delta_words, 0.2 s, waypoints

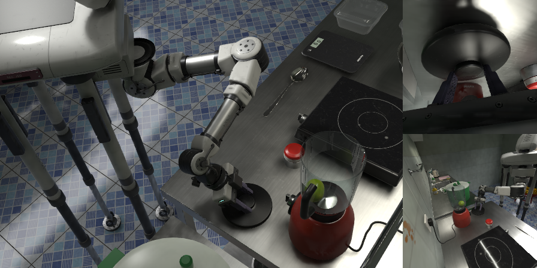R 1 1124 693, 58 81 -6, 12 -1 99, 50. Camera 1167, -9 76 65, 99 12 0

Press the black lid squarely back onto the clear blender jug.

R up 4 close 10
